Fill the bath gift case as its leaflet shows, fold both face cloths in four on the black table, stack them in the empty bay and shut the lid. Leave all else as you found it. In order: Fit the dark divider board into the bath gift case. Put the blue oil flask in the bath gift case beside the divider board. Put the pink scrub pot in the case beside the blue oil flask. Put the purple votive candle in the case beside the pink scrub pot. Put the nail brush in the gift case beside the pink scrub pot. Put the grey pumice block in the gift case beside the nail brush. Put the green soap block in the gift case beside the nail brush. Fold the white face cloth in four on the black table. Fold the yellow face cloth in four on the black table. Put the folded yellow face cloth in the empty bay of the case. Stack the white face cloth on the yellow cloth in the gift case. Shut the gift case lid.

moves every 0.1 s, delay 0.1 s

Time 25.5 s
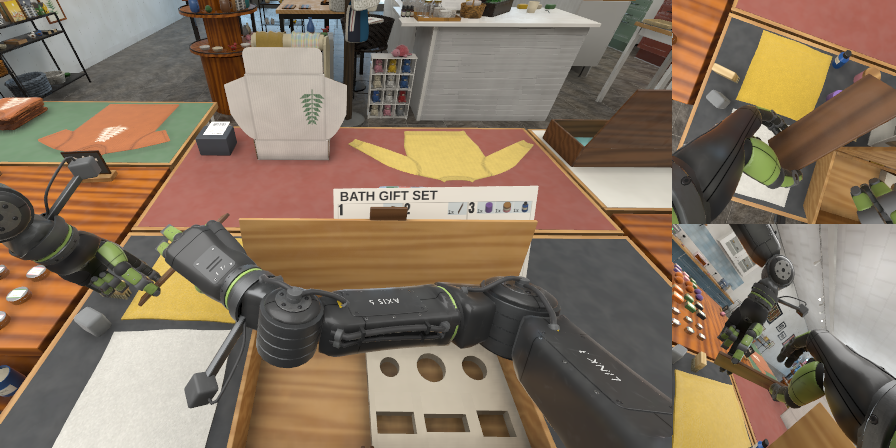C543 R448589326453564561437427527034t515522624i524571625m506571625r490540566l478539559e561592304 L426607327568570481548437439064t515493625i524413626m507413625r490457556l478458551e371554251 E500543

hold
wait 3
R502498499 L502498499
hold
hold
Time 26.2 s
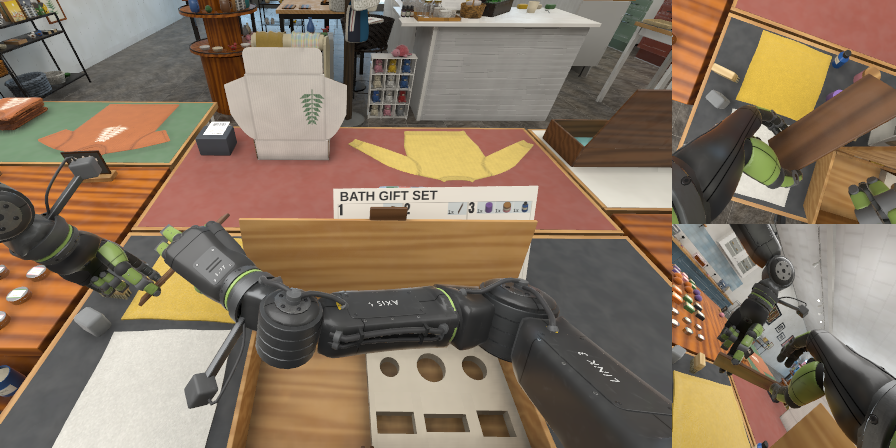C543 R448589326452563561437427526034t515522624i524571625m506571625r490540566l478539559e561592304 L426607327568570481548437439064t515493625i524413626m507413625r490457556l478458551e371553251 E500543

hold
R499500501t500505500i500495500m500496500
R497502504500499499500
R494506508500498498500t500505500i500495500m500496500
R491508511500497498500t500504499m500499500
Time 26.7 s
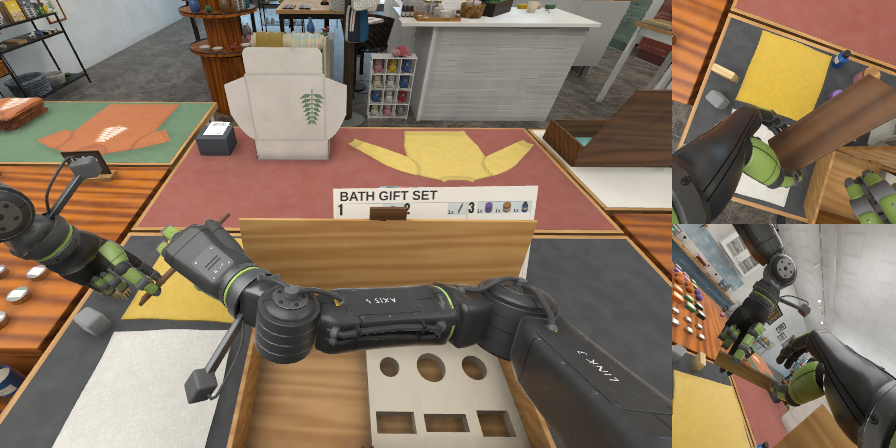C543 R446591328453564560435428525025t515527624i524567625m506567625r490540566l478539559e560591304 L426607327568570481548437439064t515493625i524413626m507413625r490457556l478458551e371553252 E500543

R490510512t501512497i499494499m500495499r500501498l501501498
R491511511t500504499i500498499m500498499r500500499l501500500
R493511510t501509498i499495499m500495499r500501498l500500498
R494510509t499494502i501503501m500501501r500500501l500500501
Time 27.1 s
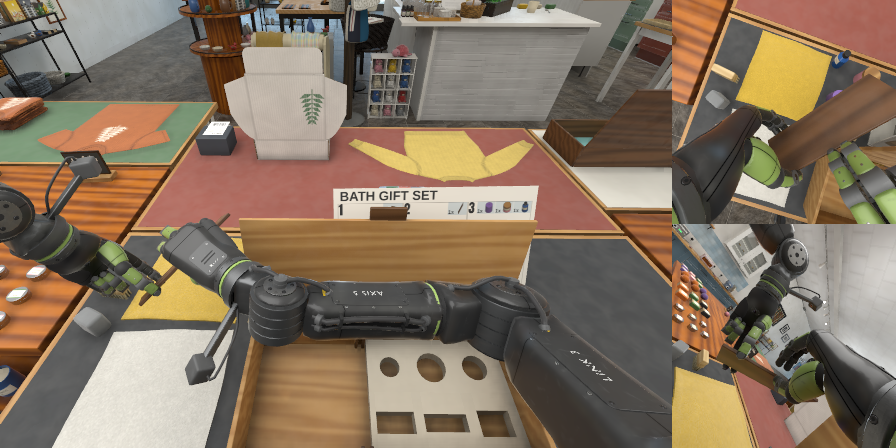C543 R441596334452565559434429524014t516534623i523563624m506564624r490540565l479539559e558592304 L426607327568570481548437439064t515493625i524413626m507413625r490457556l478458551e371553251 E500543

R495507506l500500501
R497504503
Ri500501500
hold
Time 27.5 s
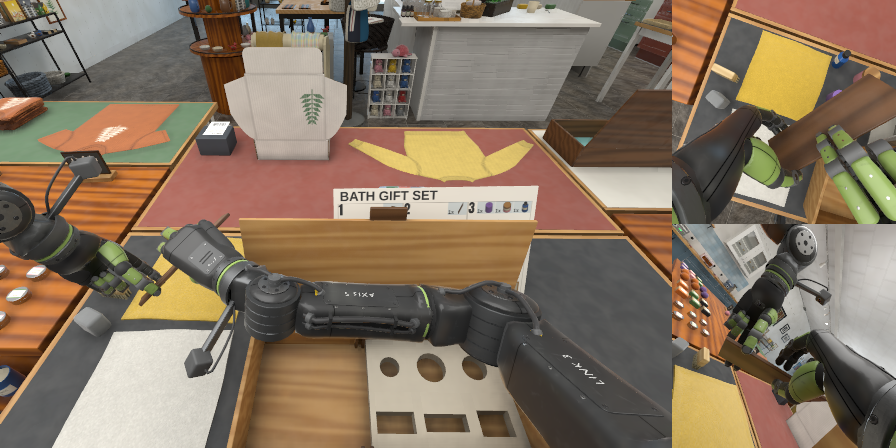C543 R440598336452565559434429524022t515529625i524565626m506565625r490540566l479539559e556594303 L426607327568570481548437439064t515493625i524413626m507413625r490457556l478458551e371553251 E500543

hold
Rt500506500i500495500m500495500
hold
Rt500506500i500495500m500495500
Rt500506500i500494500m500495500 Li500513500m499514498
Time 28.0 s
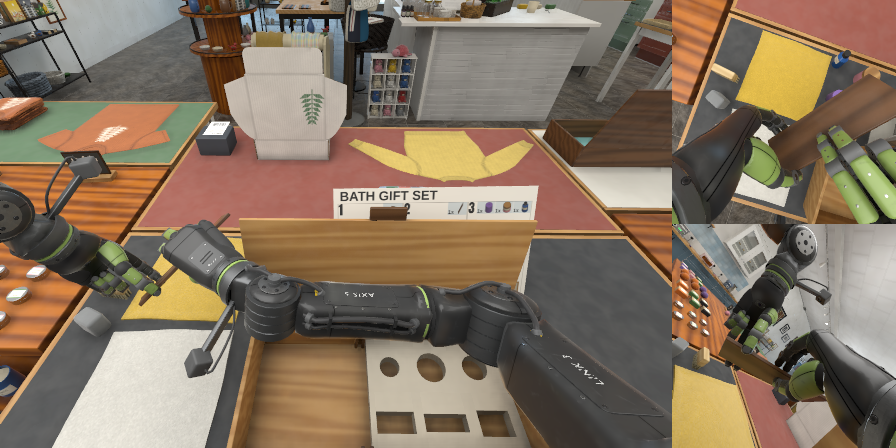C543 R440598336452565559434429524012t515534625i524561626m506560625r490540566l479539559e556594303 L426607327568570481548437439064t515493625i524413626m507413625r490457556l478458551e371553251 E500543

Rt500505500i500495500m500495500
Rt500505500i500494500m500495500
Rt500504500i500494500m500495500
Rt500503499i500496499m500499499
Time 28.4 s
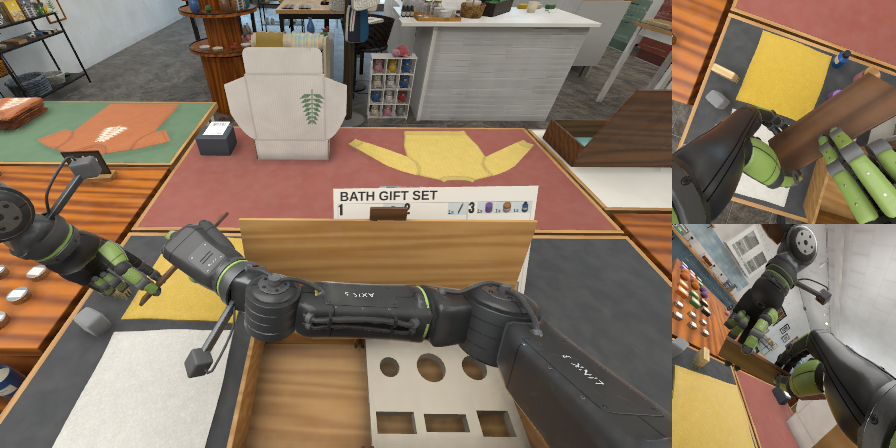C543 R440598336452565559434429524004t515537625i524555626m506556626r490540566l479539559e556594303 L426607327568570481548437439064t515493625i524413626m506413625r490457556l478458551e371553251 E500543

Rt501508497i499497498m500498498r500500499
Rt501513495i498496497m500496497r500500497l500500498
Rt502515495i498495498m500495498l501500497
Rt501513496m500494498r500500497
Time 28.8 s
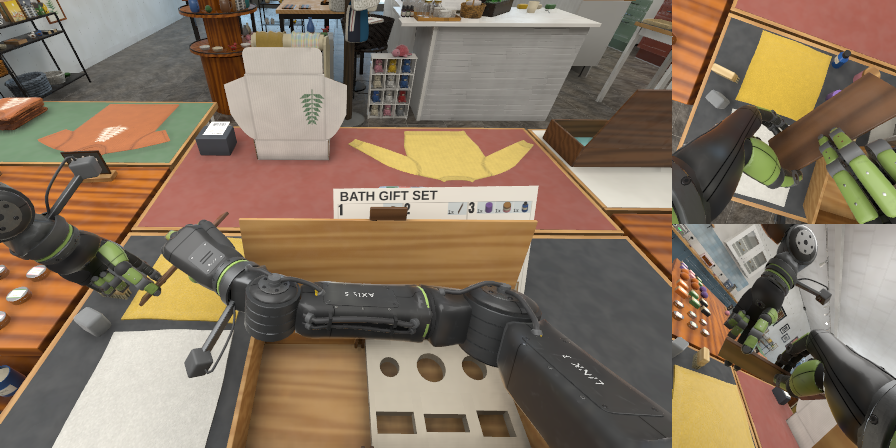C543 R440598336452565559434429524002t515539624i524555625m506556625r490540564l479539558e556594303 L426607327568570481548437439064t515493625i524413626m506413625r490457556l478458551e371553251 E500543

Ri499494498r500500497l501501497
hold
Rr500500497l500500498
Rr500500497l500500498
hold
Rr499501497l500501498 Lt500487499i500507500m500507499
Lt499500500i500501500m500501500
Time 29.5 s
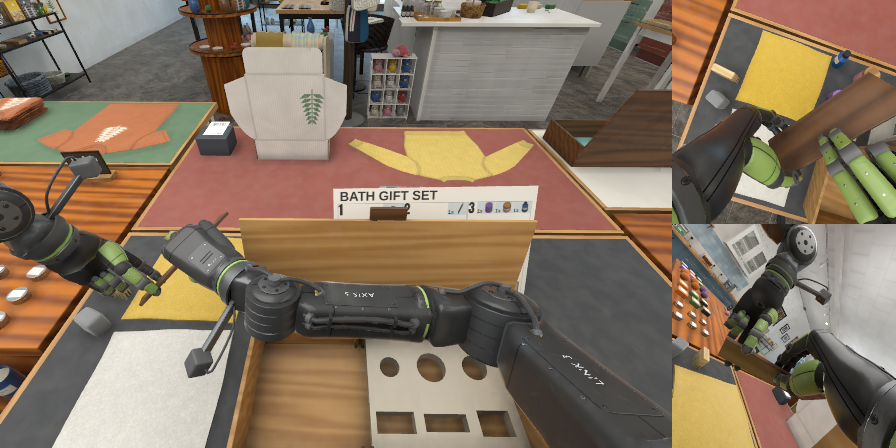C543 R440598336452565559434429524002t515539625i524555625m507555625r490541557l479541552e556594303 L426607327568570481548437439066t515494625i524413626m506413625r490457556l478458551e371553251 E500543

Lt500502500i500498500m500498500
Rr500501499l500501499 Lt500504500i500495500m500496500
Lt500510500i500489500m500488500r500501502l500501501
Lt500513500i500488500m500487500r500504504l501503503
Rt502513496m499494497r500501499 Lt500509500r500501505l500501504
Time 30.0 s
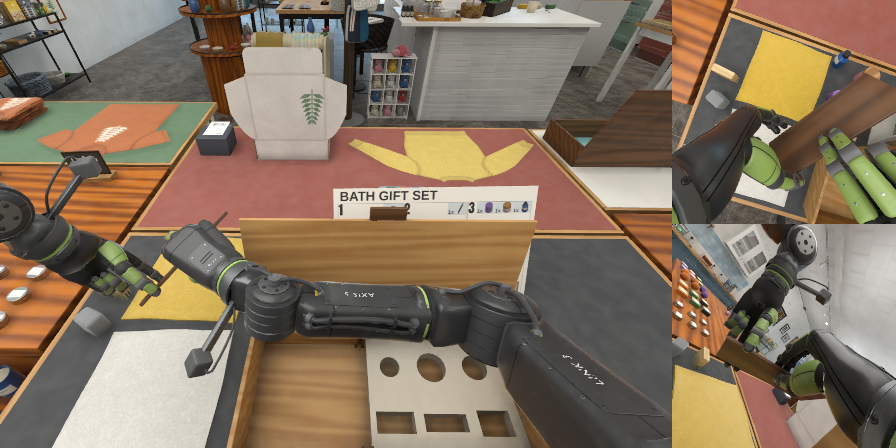C543 R440598336452565559434429524002t515539625i524555625m507556626r490542557l478542551e556594303 L426607327568570481548437439087t515504625i524402626m506403626r490458558l478459552e371553251 E500543

Lm500496500r500501503l500501503
Lr500499505l500500506
hold
hold
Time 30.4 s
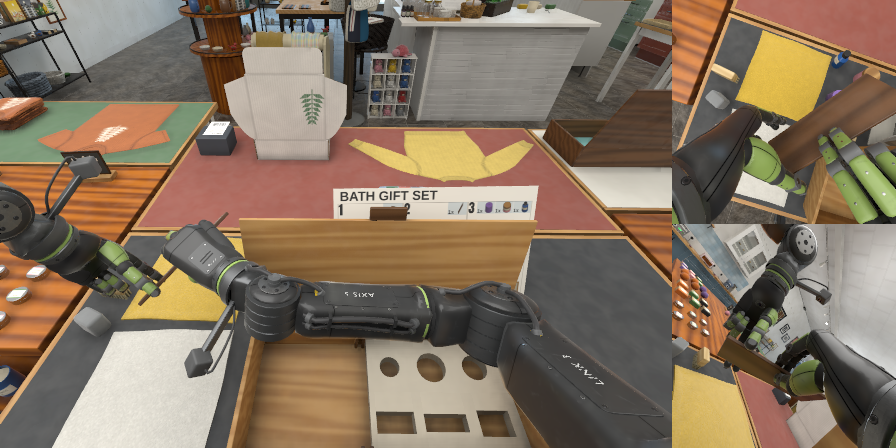C543 R440598336452565559434429524002t515539625i524555626m506556625r490542556l478542551e556594303 L426607327568570481548437439094t515507624i524399626m506399626r490459564l478461559e371553251 E500543

Lm500501500r500500502
hold
Lr500501501
L500497499r500501501
L497493499
L492486500
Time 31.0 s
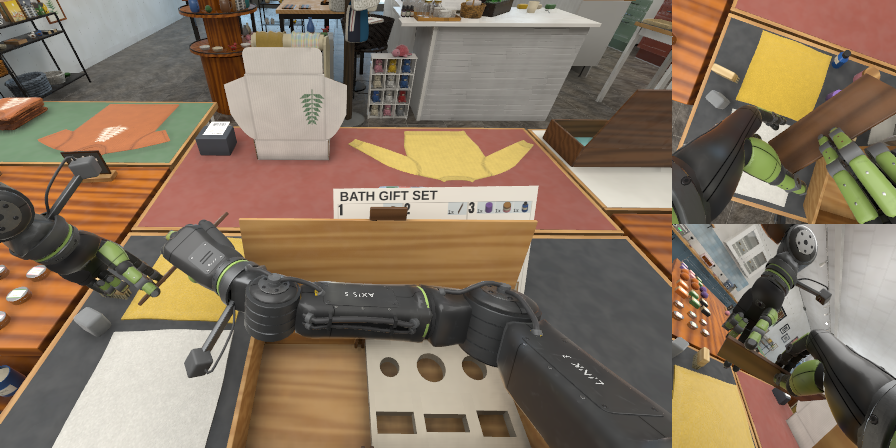C543 R440598336452565559434429524002t515539625i524555626m506556625r490542556l478542551e556594303 L425606327568570481548437439093t515507624i524399626m506399626r490459566l478460559e371553251 E500543

L486478501500501501500
R502497498 L484476503502505502500
R504495496e502494503 L486482506506510504500
R502489488499499498500 L491490507508514506500
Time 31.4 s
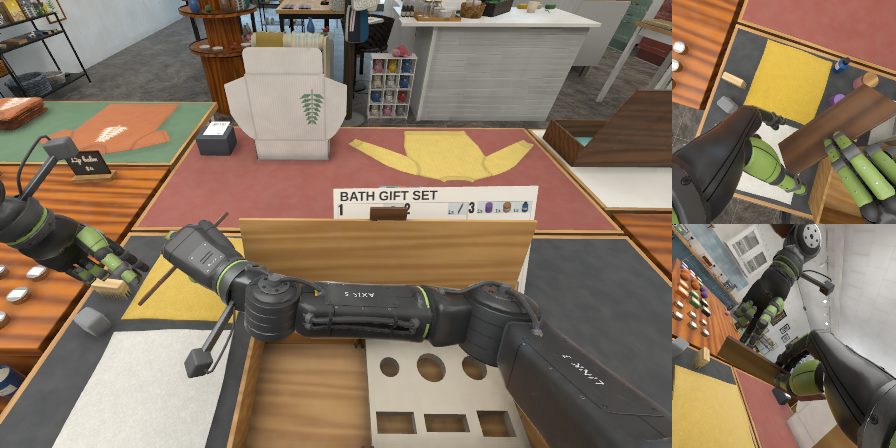C543 R440598335452565559434429524002t515539625i524555626m506556625r490542556l478542551e557593304 L419598328566572479546439435093t515507624i524399626m506399626r490460566l478460559e371552250 E500543

R495483478496498495500 L496495507509515507500
R490480469494497492500 L498498506509515507500
R489482463492495488500e480456517 L497499506509515507500
R502487462490493486500e491450517 L497499506509515507500
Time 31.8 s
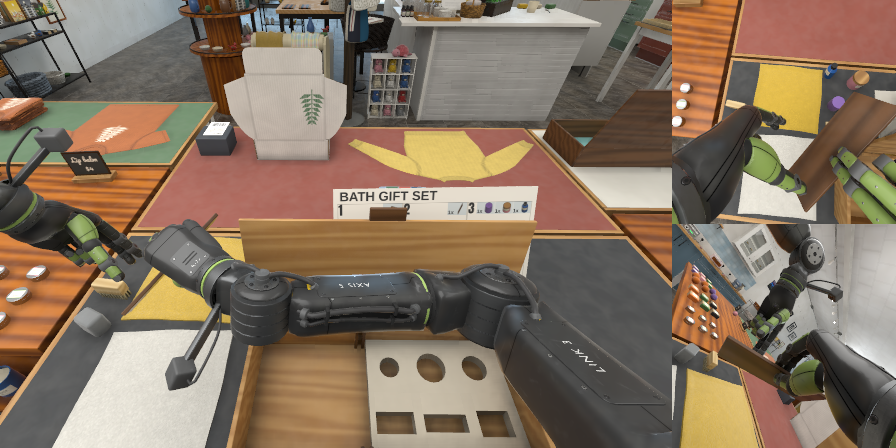C543 R437592325456573553427437526002t515539625i524555626m506556625r490542556l478542551e551580309 L416597331553581475534453419093t515507624i524399626m506399626r490460566l478460559e371552251 E500543

R522492465490491487500e513458513 L498499506509515507500
R537495468491490488500 L499499506508515507500
R543496470491490488500 L499499506508515507500
R543497470491489488500 L498499505509515506500
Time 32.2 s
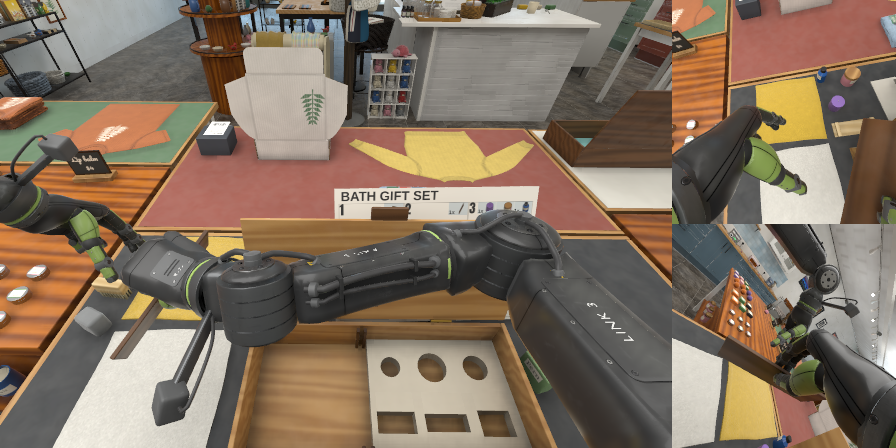C543 R448590310466586537413456523002t515539625i524555626m506556625r490542556l478542551e560565313 L414598335538589475518466408093t515507624i524399626m506399626r490460566l478460559e371552253 E500543

R543498471491489488500 L497500505509515506500
R544502475491490489500 L496500504509515507500
R546506481491491489500e538491494 L497500505509515507500
R548511489492493490500e543497491 L498500505509514507500
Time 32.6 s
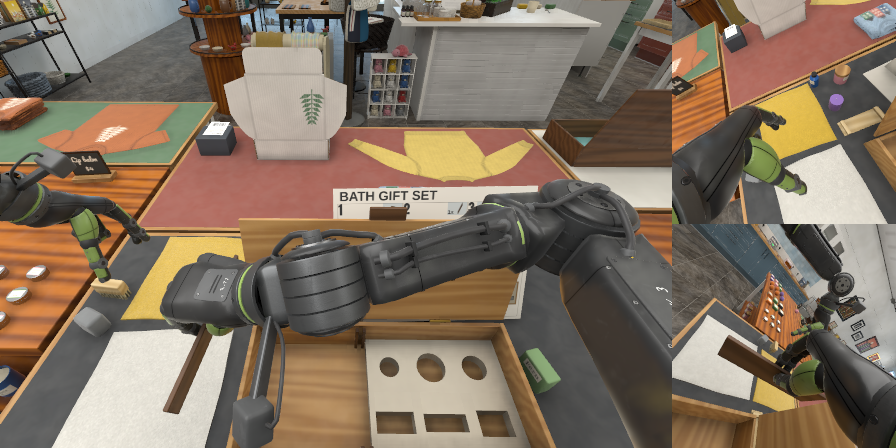C543 R467591298477595521404474513002t515539625i524555626m506556625r490542556l478542551e575558312 L411598337524595480499480402093t515507624i524399626m506399626r490460566l478460559e371553252 E500543

R549517498493494492500e545500486 L498500505509514507500e501499499
R548521503494495493500 L497500505509515506500e501497497
R547522506494496493500 L497498505509515506500
R547523507495497493500 L497500504508514507500
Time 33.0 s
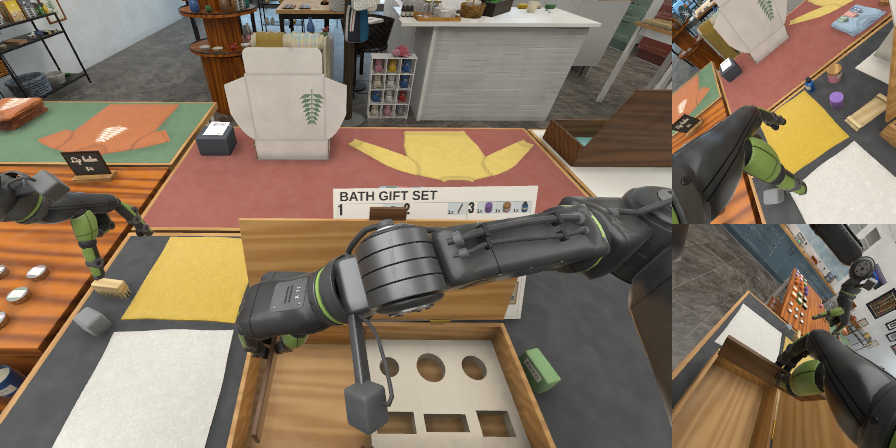C543 R490600297489599508401488506002t515539625i524555626m506556625r490542556l478542551e595559304 L409599341509599490475493403093t515507624i524399626m506399626r490460566l478460559e370552252 E500543

R546522507495497494500 L497500504508514507500
R544523506495497494500 L497500503507512505500
R539524506496497494500 L498499502505508503500
R529524504497497496500 L500499501503504502500
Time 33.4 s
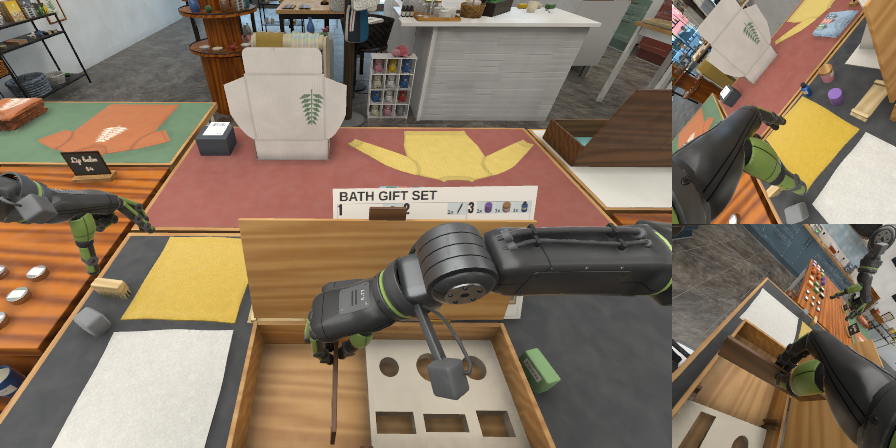C543 R507609300496600502400496503002t515539625i524555626m506556625r490542556l478542551e609561294 L407600343501600499460499408093t515507624i524399626m506399626r490460566l478460559e370553251 E500543

R515522502
R505517500500500499500 L501499499
R500511500
R500505499
